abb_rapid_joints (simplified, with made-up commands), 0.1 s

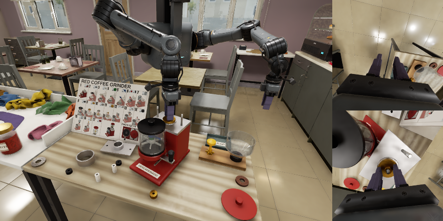R joints -54 144 44 103 -62 23 76, 501 -263 961, 0 -1 -100, -97 26 0, 32. L joints 107 23 -121 65 -75 25 -4, 619 241 948, 0 0 -100, 71 -71 0, 34. Torso joints 358. Base. Camera 1089 -600 1344, -77 42 -47, 48 88 1
T_ROB_R: MoveAbsJ [-53.7,144.3,44.3,103.2,-62.3,23.0,76.5], v10, fine, tool0;
T_ROB_R: g_MoveTo 32.0;
T_ROB_L: MoveAbsJ [107.4,22.6,-121.0,64.9,-74.9,24.6,-3.9], v10, fine, tool0;
T_ROB_L: g_MoveTo 33.7;
Set_torso [358.0];
Set_base [0.0,0.0,0.0];

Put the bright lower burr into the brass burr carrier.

T_ROB_R: MoveAbsJ [-50.7,144.2,44.6,103.4,-64.1,25.6,75.9], v150, fine, tool0;
Set_base [0.0,0.2,0.0];
